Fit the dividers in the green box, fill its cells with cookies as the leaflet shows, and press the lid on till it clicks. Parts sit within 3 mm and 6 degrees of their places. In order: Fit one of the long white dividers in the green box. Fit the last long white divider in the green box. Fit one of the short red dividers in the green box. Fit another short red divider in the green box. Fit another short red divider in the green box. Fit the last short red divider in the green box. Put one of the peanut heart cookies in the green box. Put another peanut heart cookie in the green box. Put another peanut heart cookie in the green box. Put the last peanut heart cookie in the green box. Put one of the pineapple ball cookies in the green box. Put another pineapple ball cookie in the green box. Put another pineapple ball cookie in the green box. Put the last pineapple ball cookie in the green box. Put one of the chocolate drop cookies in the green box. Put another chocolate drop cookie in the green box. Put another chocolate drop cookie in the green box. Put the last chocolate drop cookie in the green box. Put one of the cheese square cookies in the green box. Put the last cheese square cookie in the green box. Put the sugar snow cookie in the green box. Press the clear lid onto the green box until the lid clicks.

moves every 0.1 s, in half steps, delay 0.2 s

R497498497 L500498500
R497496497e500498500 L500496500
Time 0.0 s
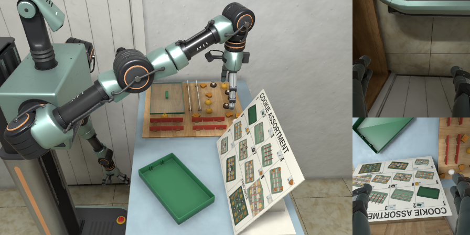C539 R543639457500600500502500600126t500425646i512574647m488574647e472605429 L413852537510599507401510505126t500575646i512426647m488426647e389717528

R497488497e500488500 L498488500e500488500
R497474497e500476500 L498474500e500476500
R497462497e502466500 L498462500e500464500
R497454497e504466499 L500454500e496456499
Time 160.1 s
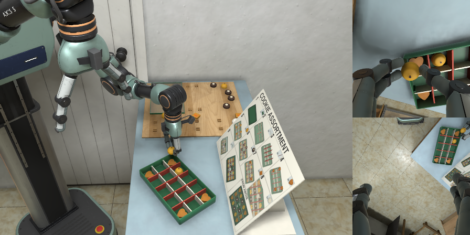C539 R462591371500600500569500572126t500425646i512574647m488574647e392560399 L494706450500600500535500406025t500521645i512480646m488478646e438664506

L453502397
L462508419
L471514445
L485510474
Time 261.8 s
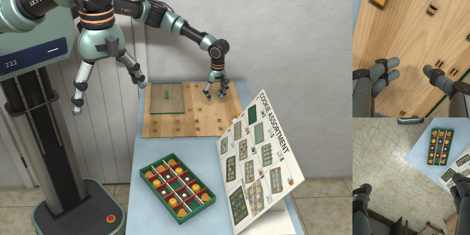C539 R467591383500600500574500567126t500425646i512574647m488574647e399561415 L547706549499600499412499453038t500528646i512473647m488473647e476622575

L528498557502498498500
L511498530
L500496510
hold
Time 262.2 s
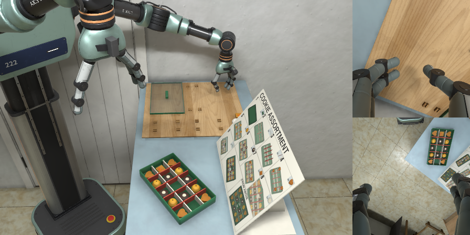C539 R467591383500600500574500567126t500425646i512574647m488574647e399561415 L556706564500600499413499451038t500528646i512473647m488473647e479625569

hold
hold
hold
L496496498
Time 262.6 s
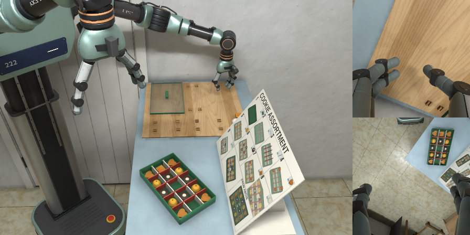C539 R467591383500600500574500567126t500425646i512574647m488574647e399561415 L556706565500600500412500452038t500528646i512473647m488473647e479625569

L494496496
hold
hold
hold
B500501495
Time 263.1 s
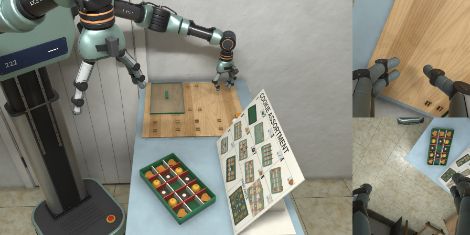C539 R467591383500600500574500567126t500425646i512574647m488574647e399561415 L556706564500600500413500452038t500528646i512473647m488473647e479625570

B499504481
L496496500 B499509462
B498513447
B499515441
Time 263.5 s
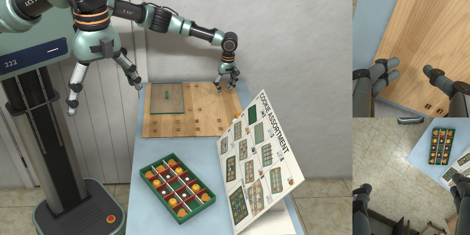C539 R459591378500600500578500562126t500425646i512574647m488574647e395561415 L561705552500600500409500458038t500528646i512473647m488473647e483625565

B499514446
B499511457
B499505476
hold
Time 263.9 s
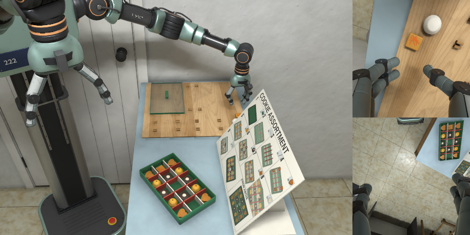C539 R447592370500600500586500551126t500425646i512574647m488574647e386561415 L570706529500600500405500470038t500528646i512473647m488473647e496625550

hold
L494494502500500500500
hold
hold
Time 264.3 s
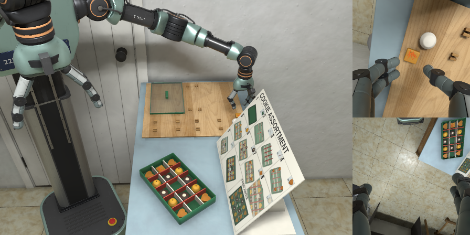C539 R444591369500600500587500550126t500425646i512574647m488574647e385561415 L570705527500600500404500471038t500528646i512473647m488473647e496625548

hold
hold
hold
L494504501
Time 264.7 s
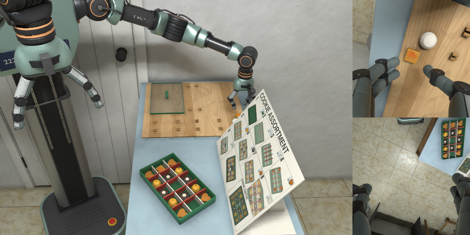C539 R445591369500600500587500550126t500425646i512574647m488574647e385561415 L571706527500600500404500471038t500528646i512473647m488473647e496625548

L492514502500502500500
L494524500
L496526501
L496532501
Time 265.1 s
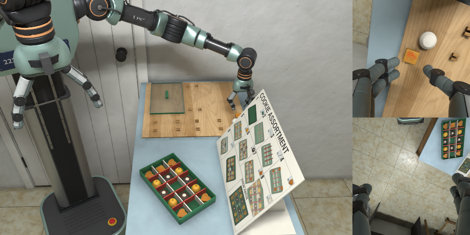C539 R445591369500600500587500550126t500425646i512574647m488574647e385561415 L570709527500600500404500472038t500528646i512473647m488473647e496627546

L497532503
L494528501
L496518501
L496508501
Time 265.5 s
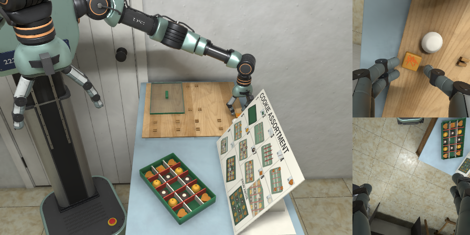C539 R445591369500600500587500550126t500425646i512574647m488574647e385561415 L570716527499600500404499472038t500528646i512473647m488473647e496631541

hold
hold
L494496501t500496500i500505500m500505500
Lt500495500i500506500m500506500
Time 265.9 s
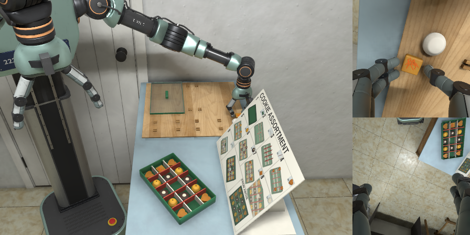C539 R445591369500600500587500550126t500425646i512574647m488574647e385561415 L570717527500600500404500472038t500528646i512473647m488473647e496631539

Lt500495500i500506500m500506500
Lt500499500i500502500m500502500
Lt500495499i500504499m500504499
Lm500504499
